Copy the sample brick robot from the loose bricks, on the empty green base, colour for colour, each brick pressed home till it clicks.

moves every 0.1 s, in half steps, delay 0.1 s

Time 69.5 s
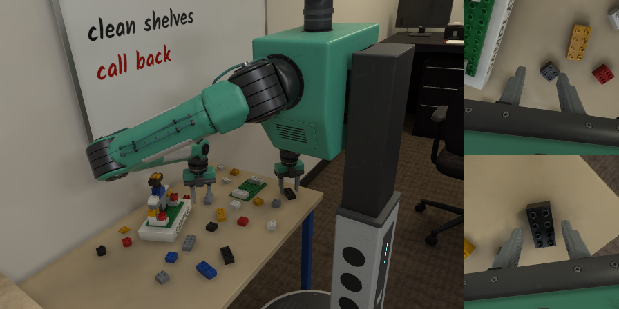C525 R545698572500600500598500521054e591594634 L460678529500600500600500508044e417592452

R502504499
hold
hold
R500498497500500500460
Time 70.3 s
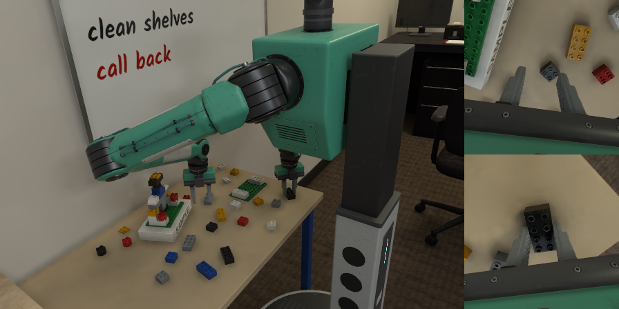C525 R545699572500600500598500521031e591595634 L460678529500600500600500508044e417592452

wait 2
R497480500
R488462504501504502500
R463458513502516499500
R437464526502530499500
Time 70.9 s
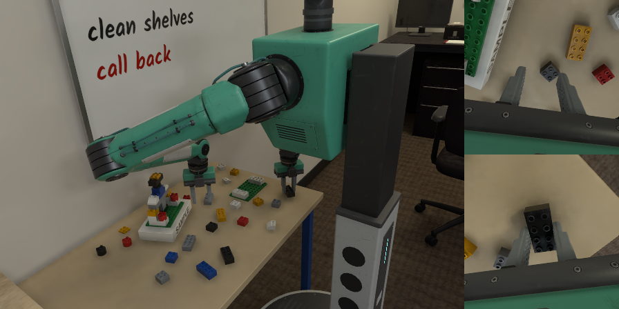C525 R544695572500600500598500520031e592593635 L460678529500600500600500508044e417592452

R420474531500538500500
R413482534500538500500e457494503
R410488533500538500500e450498500
R410492533501538502500e452502496
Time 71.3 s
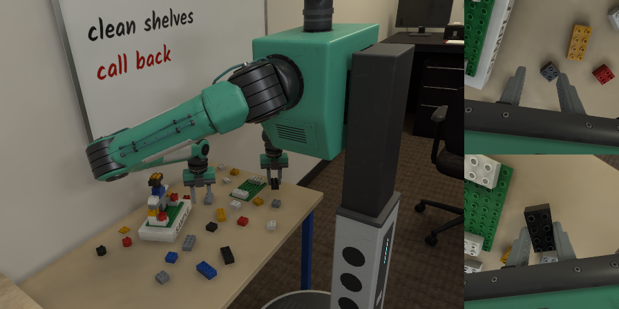C525 R528690579500600500600500495031e585591636 L460678529500600500600500508044e417592452

R410496533501538502500
R413500534500538500500
R425512530500538500500
R441522522501538502500
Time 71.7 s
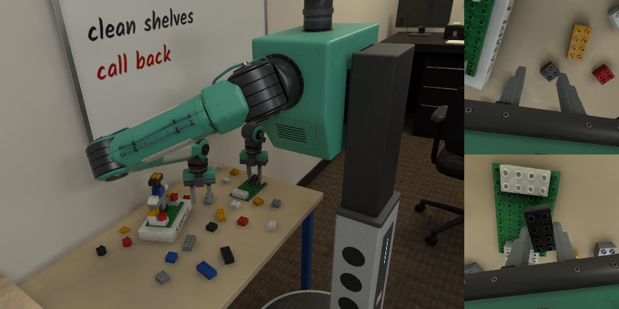C525 R508689587500600500594500466031e575592635 L460678529500600500600500508044e417592452

R468524511501532502500
R491522502501524502500
R502512499501514502500
hold
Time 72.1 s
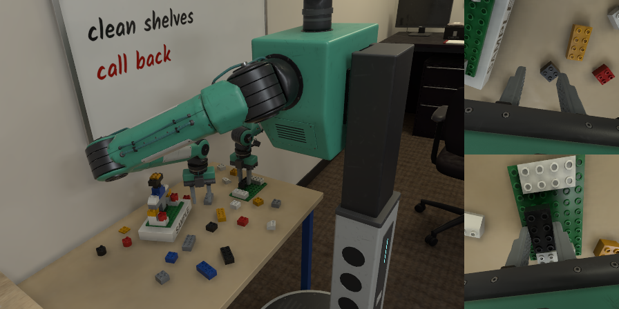C525 R500695590500600500582500443031e571597632 L460678529500600500600500508044e417592452

hold
hold
R502502499
R500506500
R500508500
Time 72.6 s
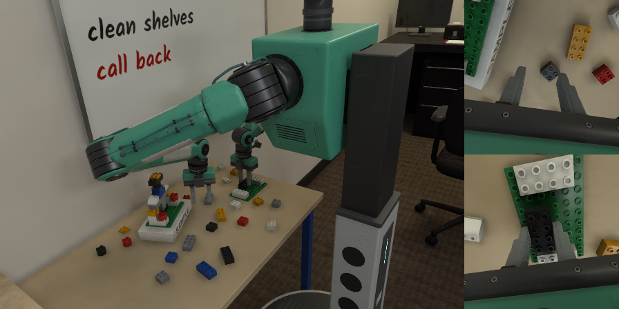C525 R500695590500600500582500443031e571598632 L460678529500600500600500508044e417592452

R500506497
R500504497
R502504499
R502508499
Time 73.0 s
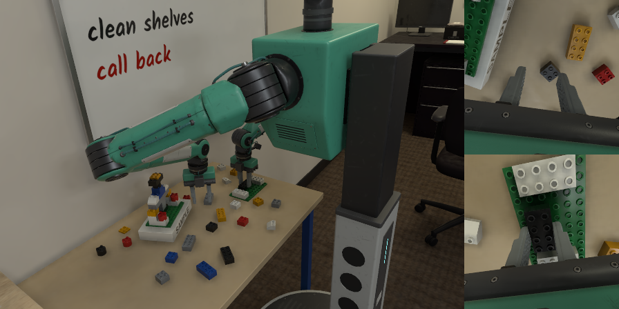C525 R500697590500600500582500443031e570598631 L460678529500600500600500508044e417592452

R502512499
R502518499
R502522499
R502522499
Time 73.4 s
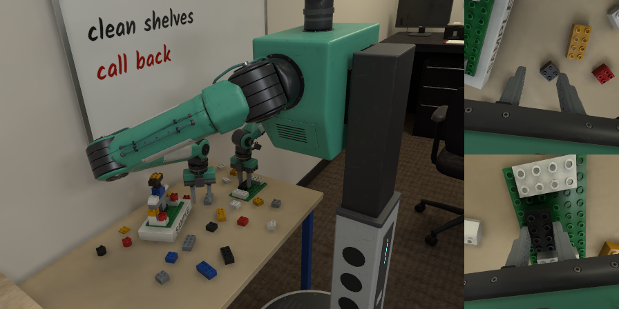C525 R500697590500600501582501443031e570599631 L460677528500600500600500508044e417591452

R502516499
R502508499
R503500500
R502498499
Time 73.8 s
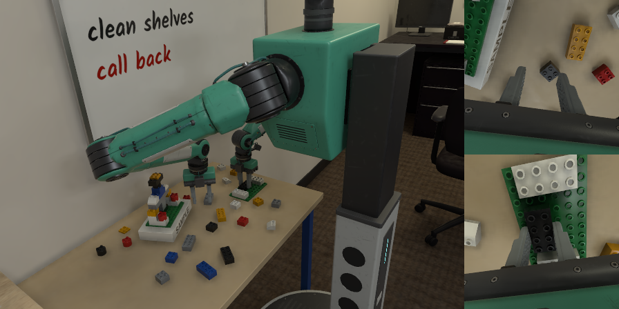C525 R500698590500600500582500443031e570599631 L460678529500600500600500508044e417592452

hold
R503498498
hold
hold
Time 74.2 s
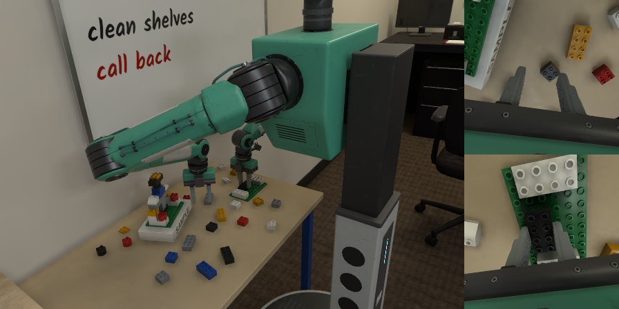C525 R500698590500600500582500443031e570599631 L460678529500600500600500508044e417592452

hold
R500498500500500500513
hold
R502498499
hold
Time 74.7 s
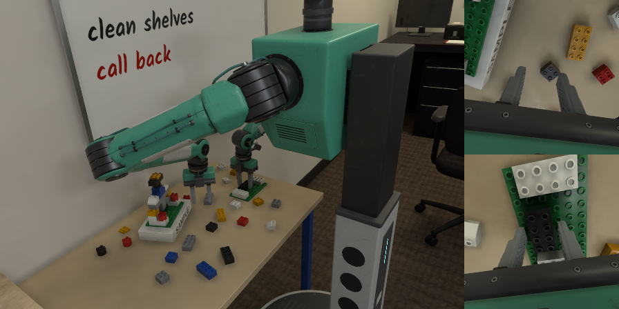C525 R500698590500600500582500443044e570599631 L460678529500600500600500508044e417591452

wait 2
R504478499 L499476496500510500510
R513456500500498500500e507474515 L492454489500520500500
R538446504500488500500 L473446471498526501500
R568450506500478500500 L454454450498526501500
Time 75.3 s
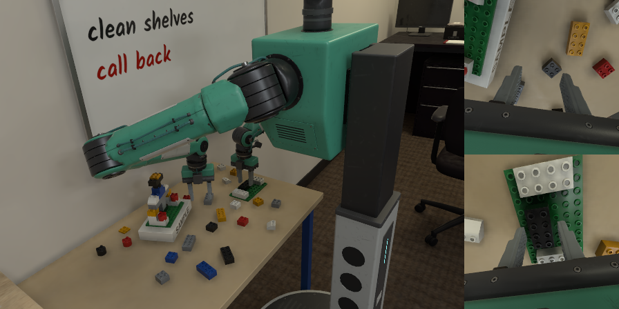C525 R502692590499600500583501445044e574594634 L459671527500600500600500498054e414586448

R584452509500474500500 L439478433500526500500e488454421
R593458510499474498500 L430504425500524500500e495462414
R597462512500472500500 L421520427500524500500
R600466512500472500500 L416528436500526500500
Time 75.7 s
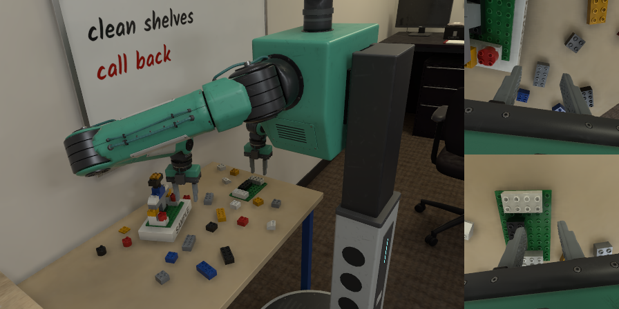C525 R518683592500600500591500459044e587587638 L447668515500600500598500481054e413579434

R600468512500474500500 L410530448500526500500
R600470512499474498500 L404528460498524501500
R597478512500472500500 L400528478498524501500
R594488511502474499500 L398528492501526502500e496492508
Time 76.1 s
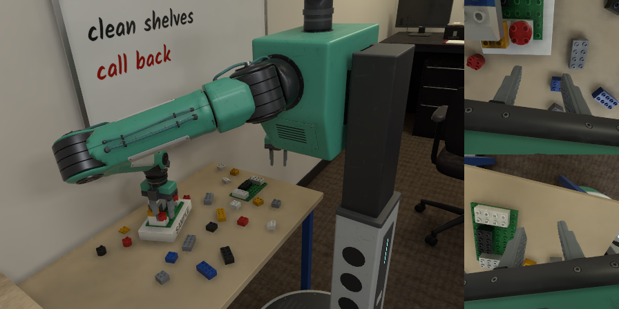C525 R540676595499600500598501479044e609577638 L427674503501600500593499463054e414576422

R573506507502478499500 L396530502501526502500
R546518505500482500500 L398532508500526500500
R521516501 L412540509500524500500
R507506500499498498500 L426544509501524502500
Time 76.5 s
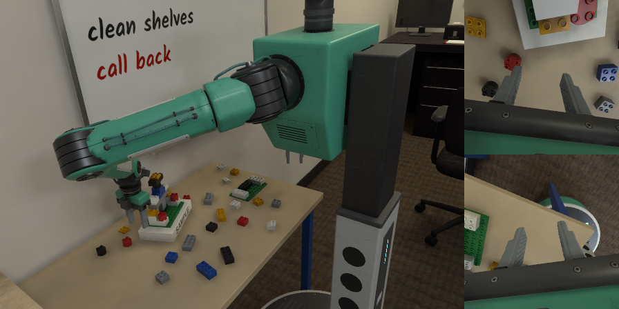C525 R555677596499600500600501496044e623571635 L404681503501600500584499446054e414576425

L454540505500522503500
R502498499 L480534500500516503500
L494518499501508502500
hold
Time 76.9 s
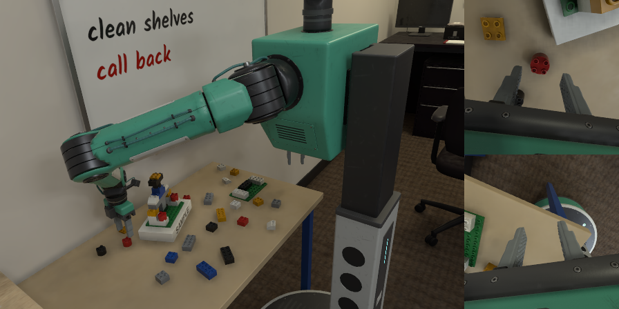C525 R556678597500600500600500497044e623571635 L393690505500600500575500433054e414581431

L502500499
hold
hold
hold
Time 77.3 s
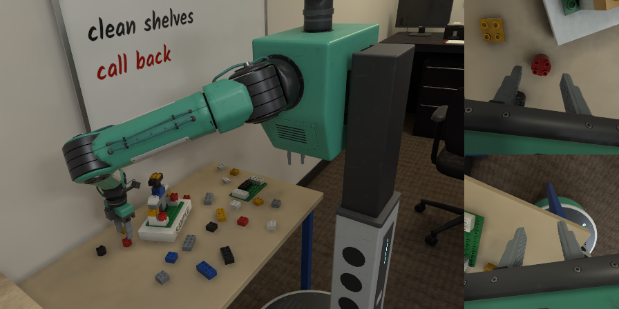C525 R556677597500600500600500497044e623571635 L393691505500600500574500433054e414581432

L502514499
L502532499
L502540499
L500536500e502516526
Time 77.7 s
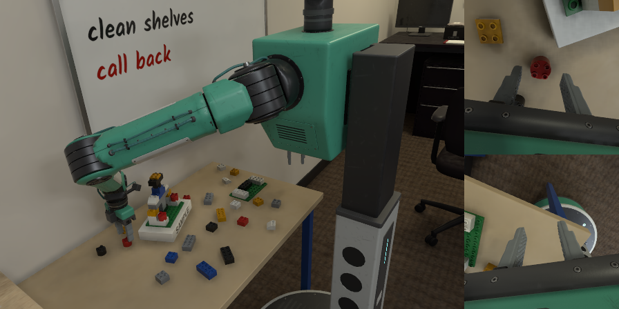C525 R556677597500600500600500497044e623571635 L393695505500600500574500433054e414583433

L502526499e501512522
L500514500e503510510
hold
hold
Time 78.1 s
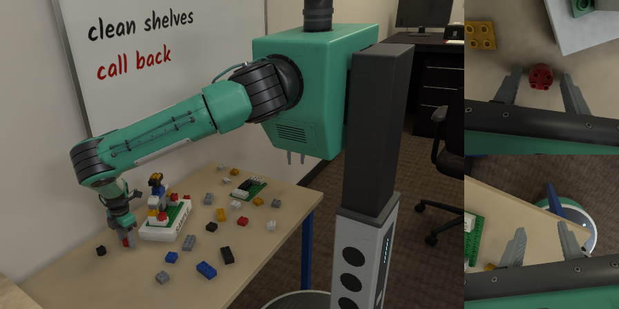C525 R556678597500600500600500497044e623571635 L393701505500600500574500433054e415586436

L502498499500502500460
L502498499500502500460
L502498499500500500460
L502498499500500500469
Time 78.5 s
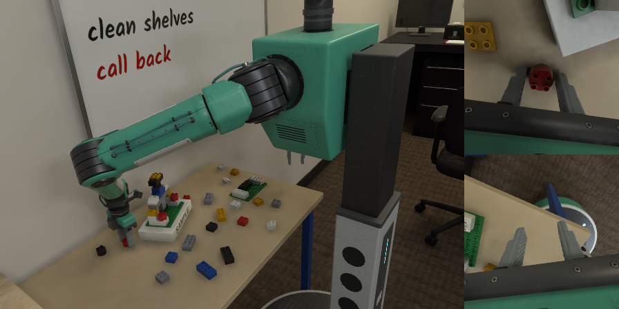C525 R556677597500600500600500497044e623571635 L393701505500600500573500432031e415586436

hold
hold
L500476497
L502450499500498500500
L502426499500486500500
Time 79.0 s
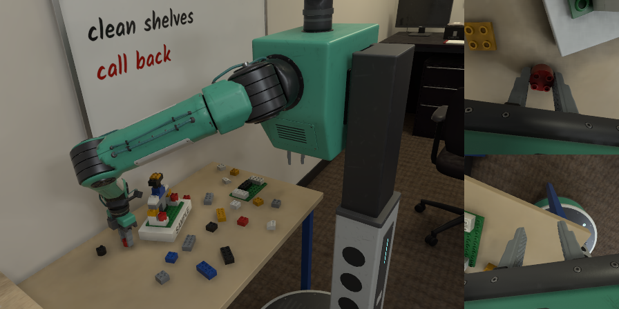C525 R556678597500600500600500497044e623571635 L393700505500600500573500432030e415585435

L506412498500474500500
L520408497500470500500e493454468
L543418500500470500500e495458471
L571444501500470500500e499474478
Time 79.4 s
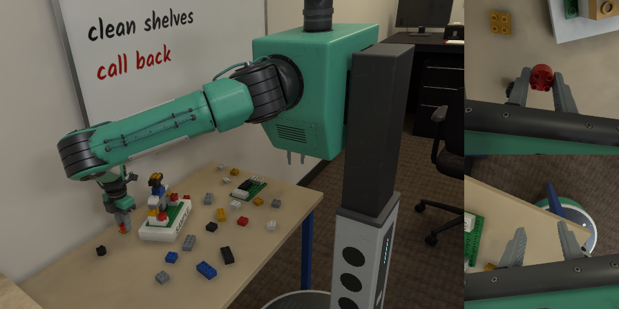C525 R556677597500600500600500497044e623571635 L395682505500600500583500444030e413576428

L596470500499470498500
L604488498500470497500
L606498500500470497500
L608504500500470500500
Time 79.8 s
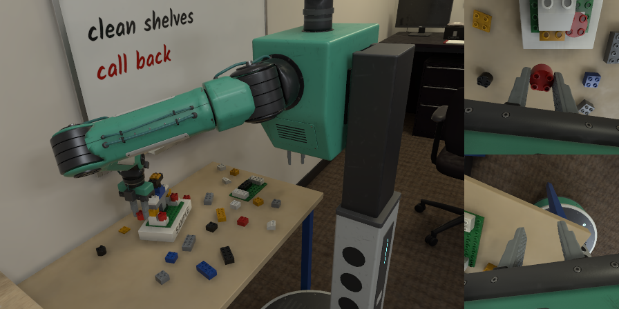C525 R556678597500600500600500497044e623571635 L413674505500600500594500465030e414573423

L608506503500470500500
L606508507502468499500e501524524
L604508511500468497500
L601510521499470498500
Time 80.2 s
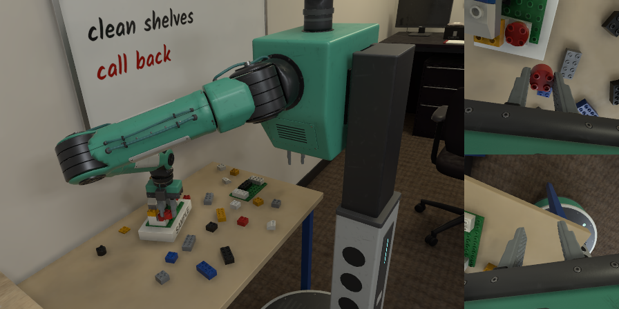C525 R556677597500600500600500497044e623571635 L436675506500600500599500488030e414578425

L600510529500470500500
L597510542500470500500
L592510551502470499500
L586510560502470499500e519552584
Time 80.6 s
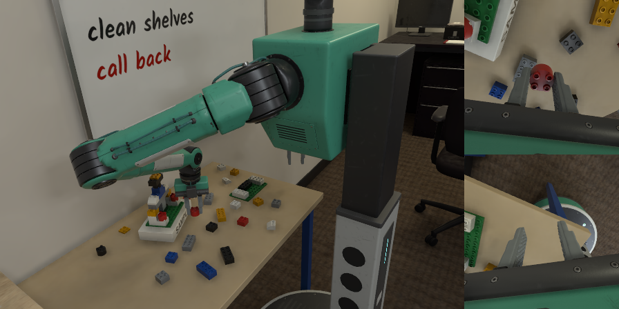C525 R556677597500600500600500497044e623571635 L458677512500600500599500510030e416588437

L578508566502468499500e524548590
L570508575500468500500
L562508581500470500500
L555508586502470499500
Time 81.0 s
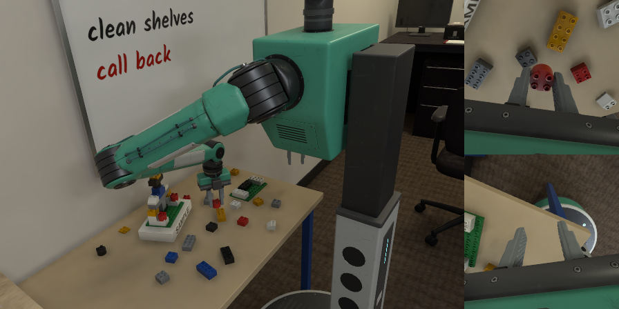C525 R556678597500600500600500497044e623571635 L475680527500600500594500533030e421599456

L552508588503470500500e545536589
L551510590501470502500e548530589
L548510592500470500500e554530584
L546514590502470499500e559530578
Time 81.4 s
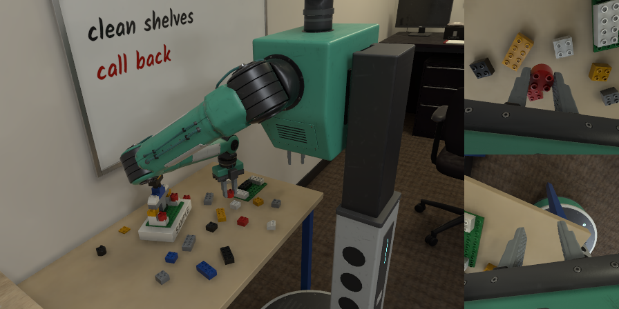C525 R556678597500600500600500497044e623571635 L487682547500600500584500554030e431608475

L545518586503470500500e561526574
L539524574503470500500
L531528557503470500500
L516528531503476500500
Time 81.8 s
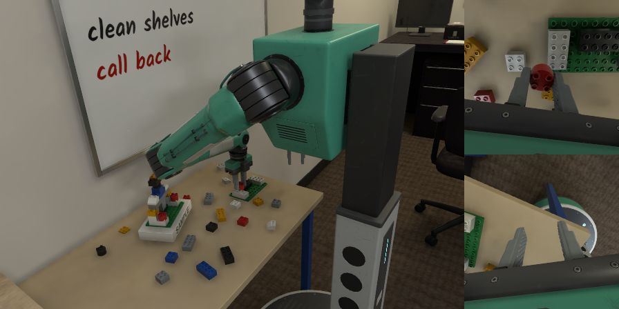C525 R556678597500600500600500497044e623571635 L496686566500600499569500572030e444614491

L506524508500482500500
L499514498500490500500
hold
hold
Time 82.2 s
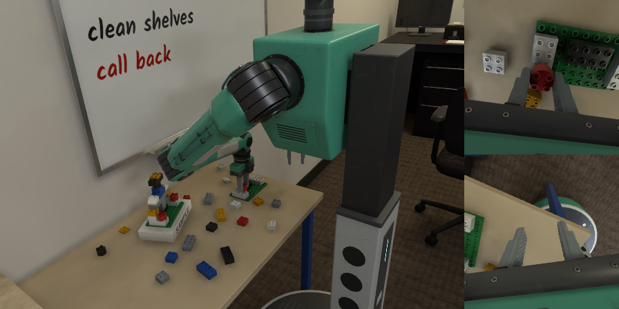C525 R556678597500600500600500497044e623572635 L499691571500600499559500581030e450618493

hold
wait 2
L499498496
hold
hold
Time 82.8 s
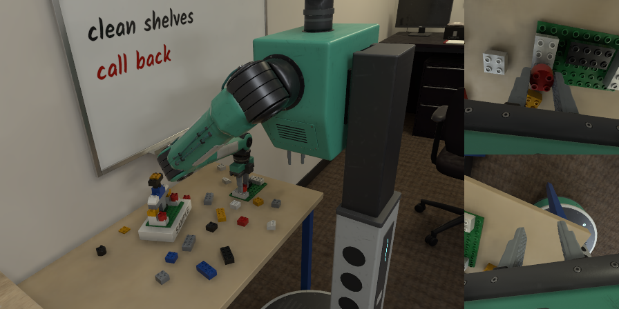C525 R556678597500600500600500497044e623572635 L499692570500600500559500581030e449618493

L499498498500498500500
hold
hold
L500504497
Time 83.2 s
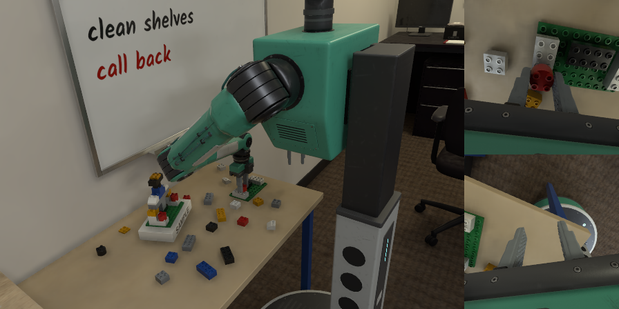C525 R556678597500600500600500497044e623572635 L498692570500600499558500582030e449618493

L502508496501498502500
L503508498
L502504499
L499504498
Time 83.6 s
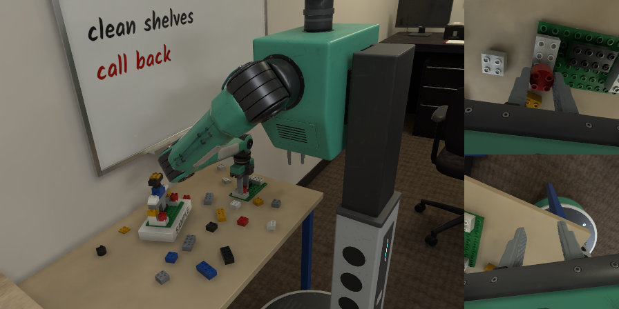C525 R556678597500600500600500497044e623572635 L499693570499600500557500582030e450619493

L499504498
L500508497
L500512497
L500514497
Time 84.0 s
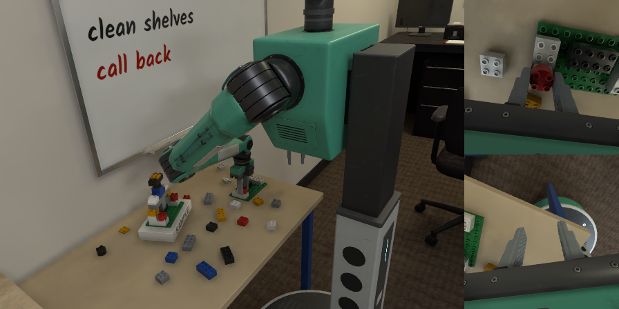C525 R556677597500600500600500497044e623571635 L499694570499600500557500582030e451619493

L500514497
L500512497
hold
L500506497
L500500497
hold
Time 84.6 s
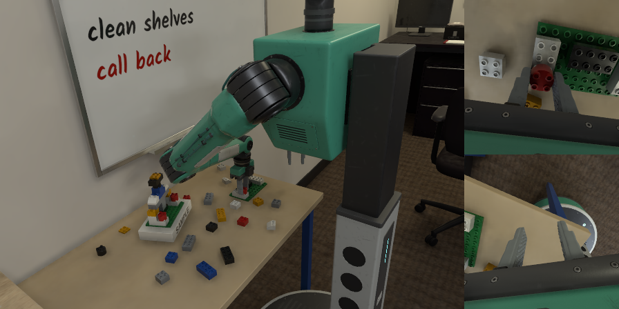C525 R556678597500600500600500497044e623572635 L499695570499600500557500582030e451619493

hold
hold
hold
L500500497500500500514
hold
